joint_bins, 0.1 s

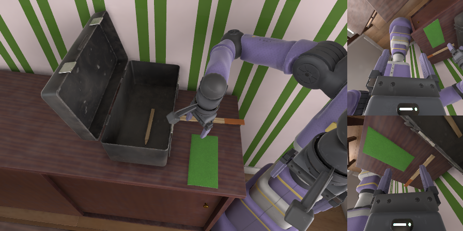R joints 0 75 2 126 69 -98 37, 270 -311 158, 4 -11 -99, -6 -99 11, 62. L joints 106 9 -70 89 -79 111 -96, 327 -27 337, 0 0 -100, 0 -100 0, 68. Torso joints 359. Camera 591 -60 707, -41 -46 -78, -78 63 4

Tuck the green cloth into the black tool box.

134 122 117 131 124 126 148 242 128 128 128 128 128 128 128 255 128
